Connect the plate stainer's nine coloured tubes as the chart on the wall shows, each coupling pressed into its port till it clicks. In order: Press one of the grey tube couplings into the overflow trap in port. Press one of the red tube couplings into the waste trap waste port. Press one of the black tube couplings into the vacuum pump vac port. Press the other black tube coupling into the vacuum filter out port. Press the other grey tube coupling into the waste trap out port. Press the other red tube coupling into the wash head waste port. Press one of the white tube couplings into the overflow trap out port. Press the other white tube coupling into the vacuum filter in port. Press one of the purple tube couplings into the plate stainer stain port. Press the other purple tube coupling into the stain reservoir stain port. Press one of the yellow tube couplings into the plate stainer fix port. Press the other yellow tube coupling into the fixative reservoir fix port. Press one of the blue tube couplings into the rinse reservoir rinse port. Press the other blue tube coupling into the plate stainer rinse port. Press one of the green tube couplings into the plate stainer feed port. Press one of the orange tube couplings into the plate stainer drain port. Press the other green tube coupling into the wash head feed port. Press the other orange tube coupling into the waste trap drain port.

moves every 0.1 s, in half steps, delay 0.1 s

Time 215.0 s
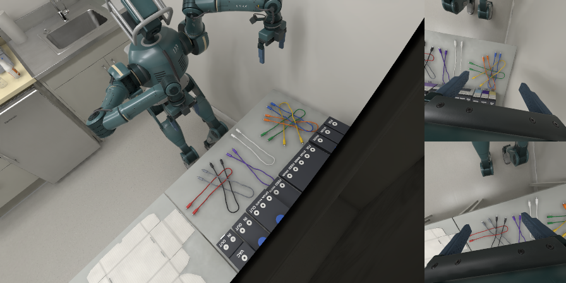C557 R438700404501600500576499565110e368658378 L536675461501600500576499564110e464617480

hold
B504499501
B515497503
B530494506
B544491509
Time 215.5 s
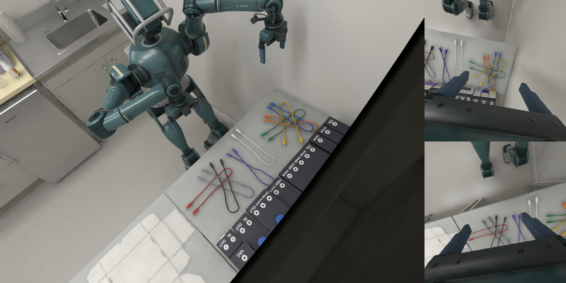C557 R441700400502600500576499565110e372658373 L539674457501600499576500565110e467617476

B554489511
B559488512
B560489513
B556489512
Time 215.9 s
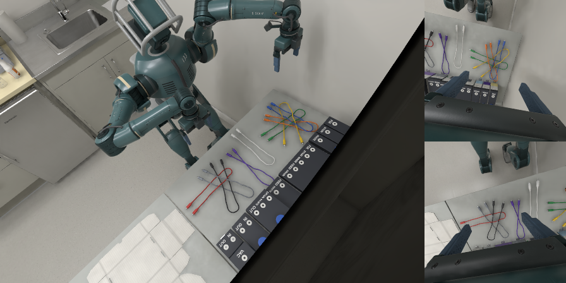C557 R457700380501600500573499568110e388658351 L553675441501600500574499568110e479617457

B547491510
B535493507
B521496505
hold
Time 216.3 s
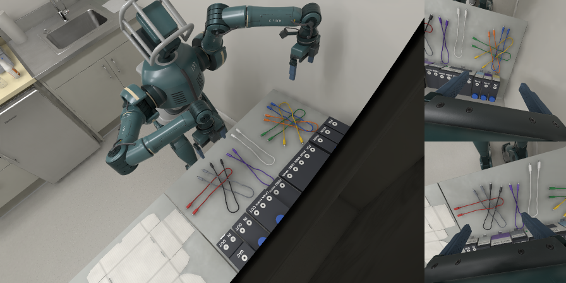C557 R468700367501600501572499570110e400658337 L563675430501600500572499569110e488617445

hold
hold
hold
hold
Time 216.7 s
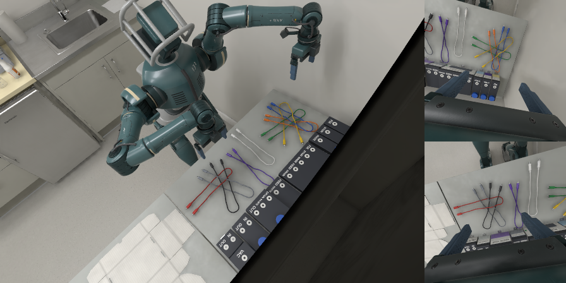C557 R468700367501600500572499570110e400658337 L562675431501600500572500569110e488617445

hold
hold
R483524502506494510460
R466554504511488521460
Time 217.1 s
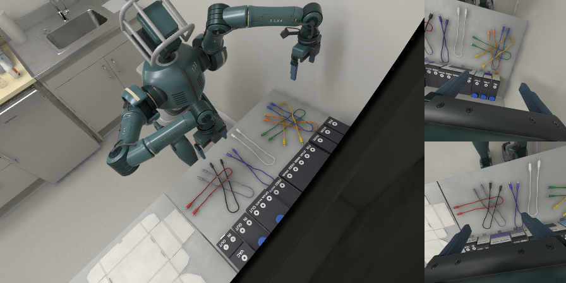C557 R467701367499600502571500571107e400659337 L562675430501600500572500569110e488617445

R451590504520480534460
R445612505527474542460
R445626505532474545460
R451628506531476543460e527572499
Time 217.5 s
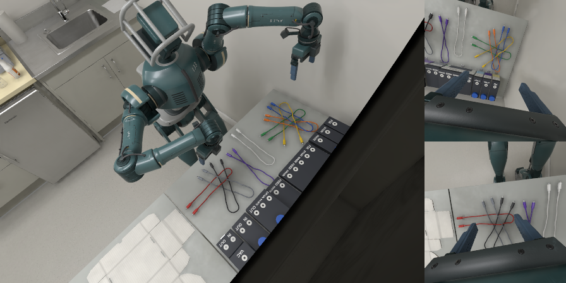C557 R456723368470594516557504582071e402672335 L562675430501600500572500569110e488617445

R459628506528478536460e530568505
R466624506524482527463e525568508 Le500502500
R474606506515490516500
R484576506506496508500
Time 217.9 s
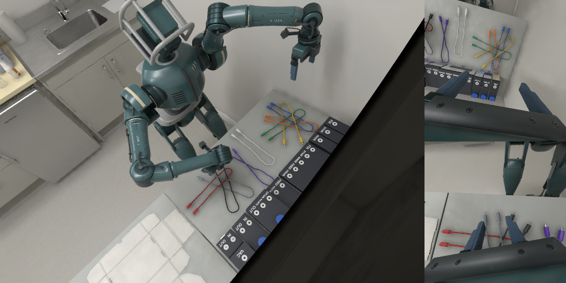C557 R449749369449582527546500589035e407686336 L562675430501600500572499569110e488617445

R493538502501498502500
R498514500
hold
hold
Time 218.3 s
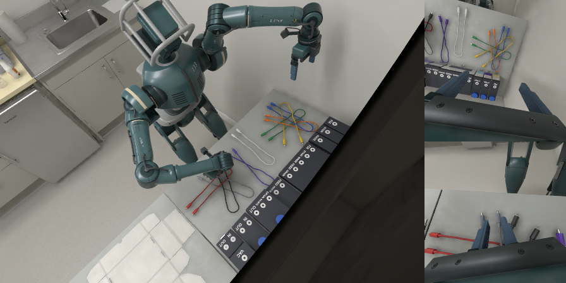C557 R448754370448581527545500589025e408689337 L562675430501600500572499569110e488617445

hold
R491518510496510493500
R485534519491516485500
R485542517493514488500
R494536509
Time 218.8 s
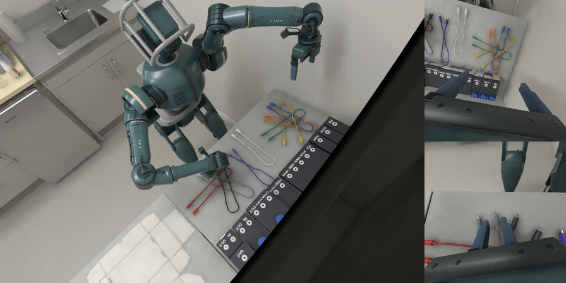C557 R446759372455585527552501585025e403690336 L562675430501600500572499569110e488617445

R497528503500502498500
R500516500
hold
hold
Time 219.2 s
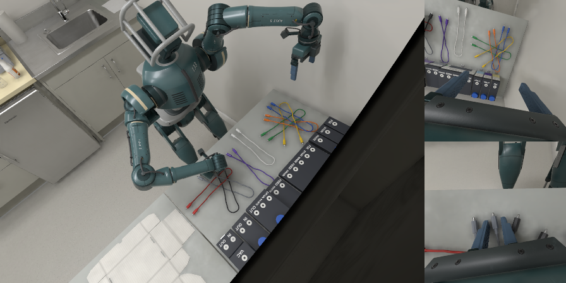C557 R446763372456586528553500585025e402692336 L562675430501600500572500569110e488617445

R500500500500500500475
hold
hold
hold
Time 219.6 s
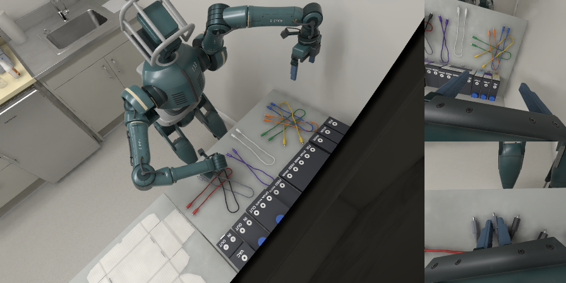C557 R446763373456586528553500585011e402692336 L562675430501600500572500569110e488617445

hold
hold
R500474498
R504444493499500498500
R517414475491500485500
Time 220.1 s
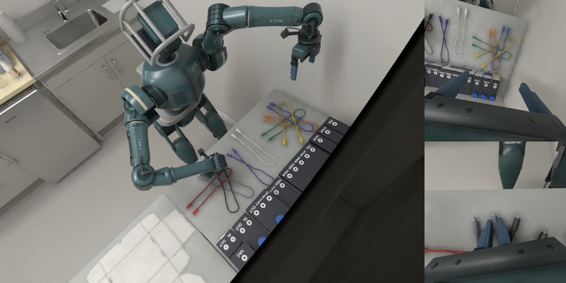C557 R446760372457586527553500585011e401690336 L562675430501600500572499569110e488617445

R527396457486498472500e464436489
R540394438479498462500e451434490
R549402421474498454500e450442496
R558418407472498448500e445454498
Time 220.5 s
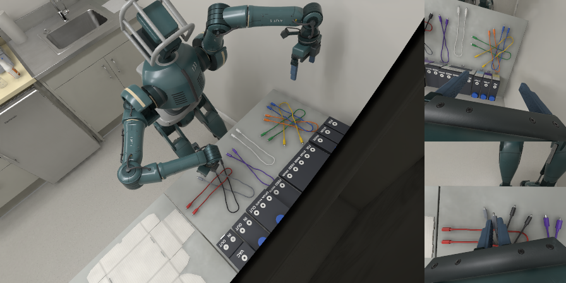C557 R452739362476596516552498585011e392677334 L562675430501600500572500569110e488617445

R565428397469498443500
R571442390467498442500
R576452385466498440500
R579466382464496439500
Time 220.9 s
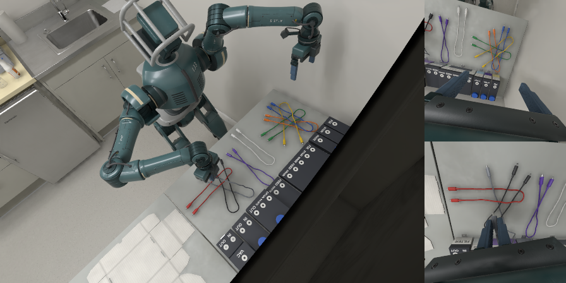C557 R466725341516598495550497587011e382673334 L562675430501600500572499569110e488617445

R579480382464496439500
R577496390467498444500
R575508397468500447500
R573528407471500451500e508538500
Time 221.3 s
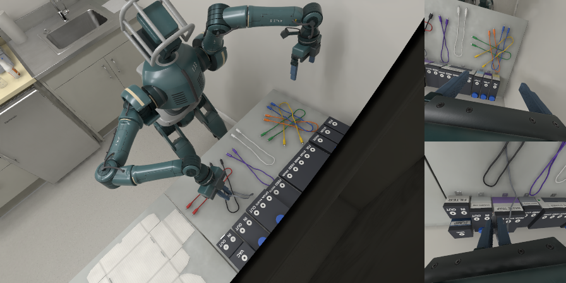C557 R482720317554580473547498588011e378679334 L562675430501600500572500569110e488617445

R568544418473498458500
R553554443484498473500
R537556468493500488500
R520538486
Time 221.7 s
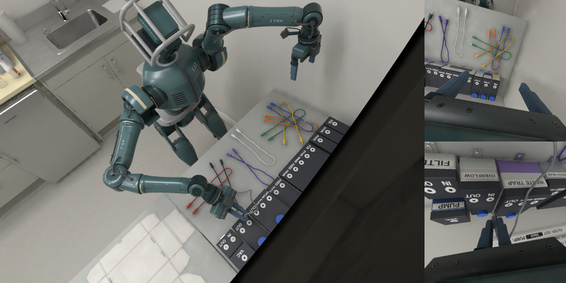C557 R494728302572559463546500589011e383687334 L562675430501600500572499569110e488617445

hold
hold
hold
hold
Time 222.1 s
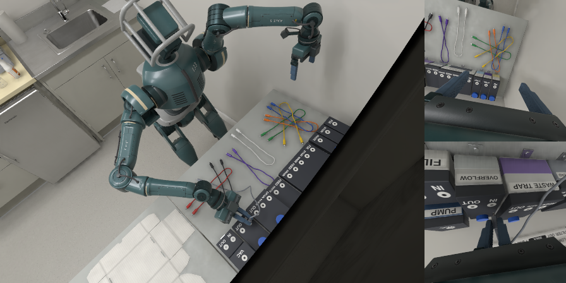C557 R496732301572558462547500588011e384688335 L562675430501600500572499569110e488617445

R495508503
R492516506
R493518504
R498518501502500500500
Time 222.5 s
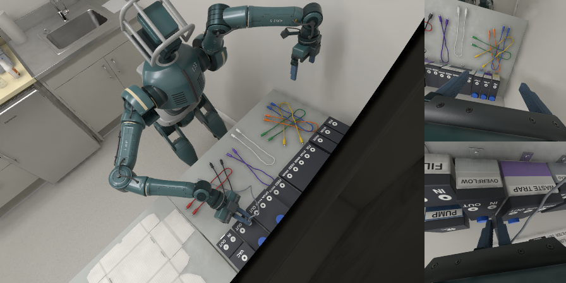C557 R495734302572558462547500588011e383689335 L562675430501600500572499569110e488617445

R498522500
R496530501503500505500
R495538503504500507500
R493552504506500510500
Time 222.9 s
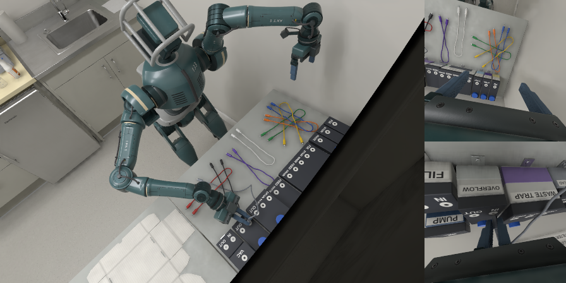C557 R495736301572559462547500588011e384690335 L562674431501600500572500569110e488617445

R490562506507500512500
R488570505
R488572507
R490558506
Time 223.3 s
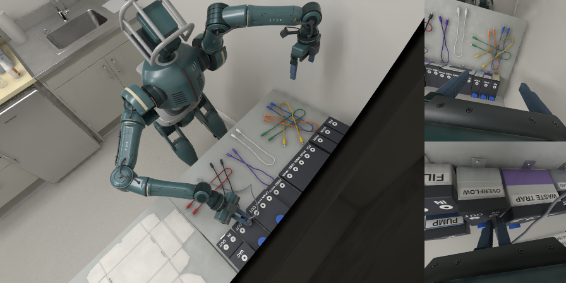C557 R495738301572558462546500589011e384691335 L562674431501600499572500569110e488617445

R493538504506502510500
R498516501503502503500
R500502502502500500500
R502494500500500500500
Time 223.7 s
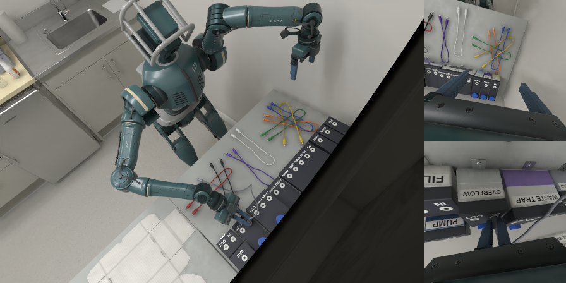C557 R495738301572558462547500588011e383691335 L562675430501600500572500569110e488618445

R502492500500500498500
hold
hold
R500496500500500500510
R500500500500500500508
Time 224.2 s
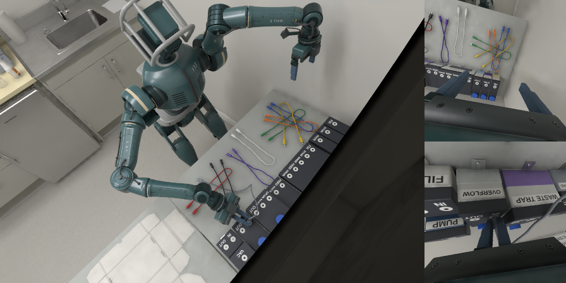C557 R495738301572558462547499588011e383691335 L562675430501600500572499569110e488617445

R498500501
R493502504
R483480508
R469458515502502500500
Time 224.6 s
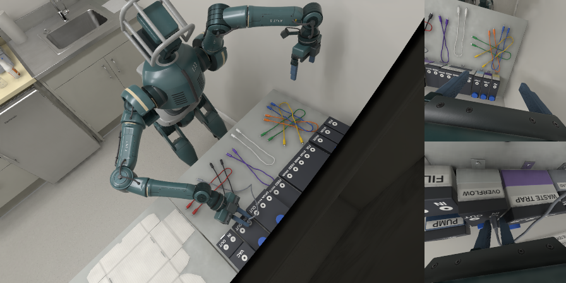C557 R494737302572558462547499588019e382690335 L562675430501600500572500569110e488617445

R444446525514516503500
R425448535529532507506
R418458537536546511500
R419474535538552514500
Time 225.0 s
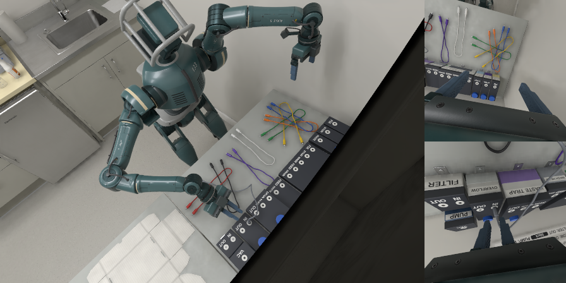C557 R482726308564565460560490580025e372685336 L562675430501600500572500569110e488617445

R424490530538554514500e485478502
R429500529536556513500e494478500
R431508528532560514500e498490500
R434514527527562515500e507494498
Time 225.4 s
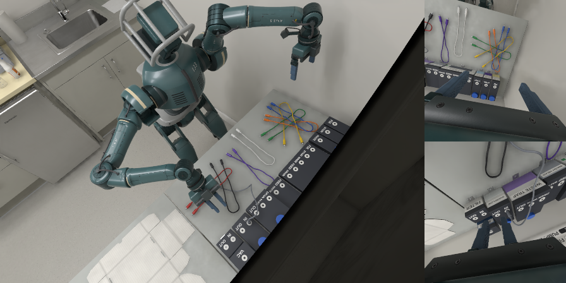C557 R466724314542581459586480547025e369681336 L562675430501600500572500569110e488617445

R436520523523564514500
R439524522519564513500
R441530522517564515500
R443536523513564514500
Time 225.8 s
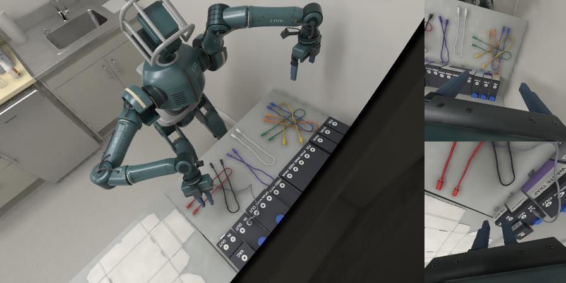C557 R453728319515590459599484501025e371681336 L562675430501600500572499569110e488617445

R443544521509564515500
R444552517504564516500
R447566514500566516500
R454576511496562516500
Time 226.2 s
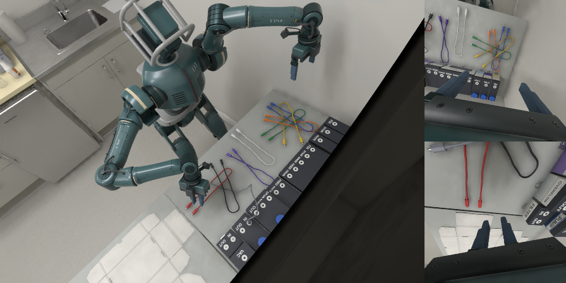C557 R441738323487593464590495456025e375685335 L562675430501600500572499569110e488617445

R467574508497542512500
R481562503499522506500
R492536500
hold
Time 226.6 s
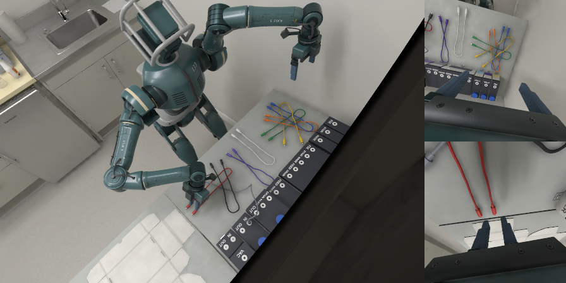C557 R435752324471591469575501433025e378691336 L562675430501600500572499569110e488617445

R500500500
hold
R498504500
R491524494498502500500
R484544488498506501500
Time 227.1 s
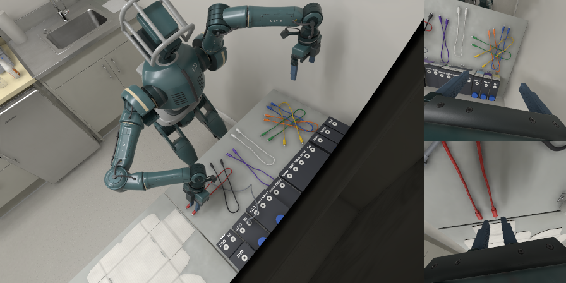C557 R435753324472591468575500434025e377691336 L562675430501600500572500569110e488617445

R486548488498504501500
R495540495
R500526498
R500516500
